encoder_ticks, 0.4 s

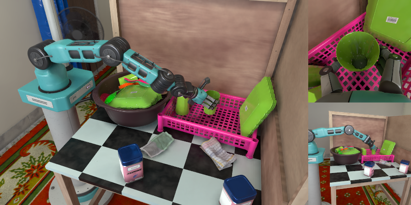R joints -2 74 51 -35 7 67, 789 197 136, 57 59 -57, 71 -70 -1, 60, tips 0 -40 122, 19 35 123, 0 35 123, -19 32 123. Camera 899 -741 775, -32 75 -58, 92 39 -1
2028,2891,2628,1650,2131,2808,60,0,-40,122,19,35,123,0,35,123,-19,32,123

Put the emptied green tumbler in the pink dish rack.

2025,2976,2529,1652,2141,2816,45,0,-22,120,19,26,122,0,26,122,-19,21,121
